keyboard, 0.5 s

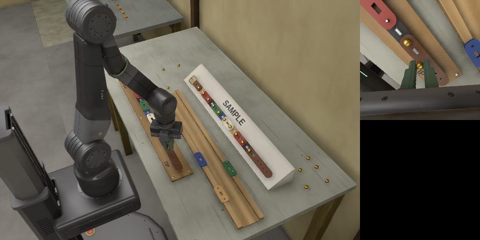R -92 952 830, 1 100 -1, 98 -1 -19, 12. Base. Camera 1020, -4 70 71, 100 5 0

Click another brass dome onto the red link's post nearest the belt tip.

> a29 r4 w75 x12
